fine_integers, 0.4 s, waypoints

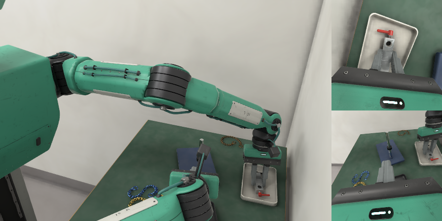R 569 250 179, -41 81 -43, 89 45 -1, 0. L 683 484 21, 13 -24 -96, -90 -45 -1, 21. Base. Camera 848 -285 720, -49 71 -51, 82 57 0
56945,25003,17923,-10981,-17696,-6892,0,68307,48359,2147,25364,-15735,3618,2135,0,0,0

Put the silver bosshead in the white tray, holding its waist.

56874,24945,17960,-10980,-17697,-6899,4000,68337,48293,2099,25378,-15753,3636,4035,14,-12,0
